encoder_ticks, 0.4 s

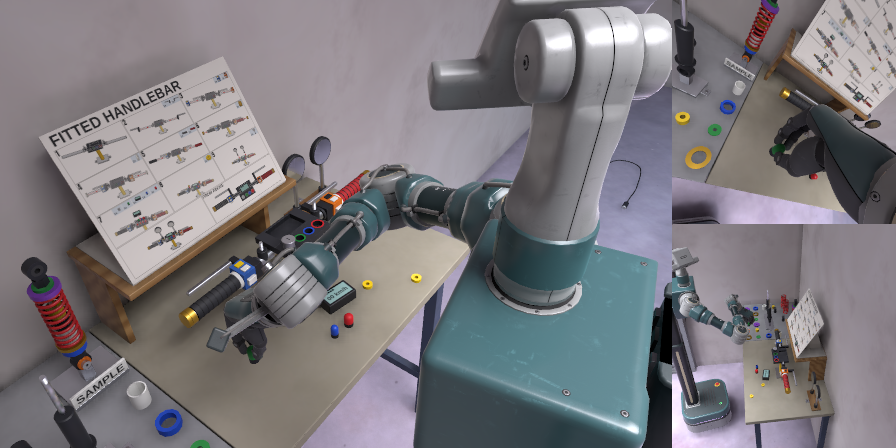R joints 61 34 -78 130 31 -113 101, 432 -46 232, 0 0 -100, 94 -34 0, 8, tips 14 36 124, 24 59 126, 5 59 124, -10 42 56, -22 42 51. Torso joints 770. Base. Camera 35 380 924, 38 -69 -62, -89 -46 -3
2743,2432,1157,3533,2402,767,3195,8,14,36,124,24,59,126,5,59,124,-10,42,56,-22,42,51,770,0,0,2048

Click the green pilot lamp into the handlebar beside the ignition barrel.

2743,2431,1157,3533,2402,767,3196,0,16,53,118,22,48,122,6,53,122,-11,42,56,-22,42,51,770,11,-87,2048
